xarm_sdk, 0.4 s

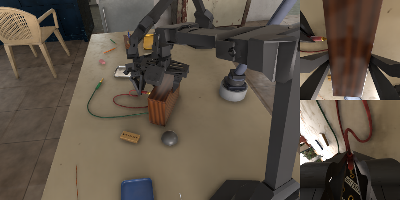R 365 39 42, -13 68 -72, -24 -72 -65, 8. L 270 92 101, 0 -2 -100, -95 33 -1, 58. Camera 266 628 545, 8 -73 -68, -100 -6 -5
right.set_servo_cartesian([364.8, 39.1, 42.4, -138.0, 15.2, -5.2])
right.set_gripper_position(105)
left.set_servo_cartesian([269.7, 92.2, 101.5, -179.6, -1.0, -109.0])
left.set_gripper_position(745)

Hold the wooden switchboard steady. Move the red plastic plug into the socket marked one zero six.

right.set_servo_cartesian([362.6, 40.3, 41.8, -138.0, 15.2, -5.2])
right.set_gripper_position(0)
left.set_servo_cartesian([269.7, 92.2, 101.5, -179.7, -1.0, -109.1])
left.set_gripper_position(616)
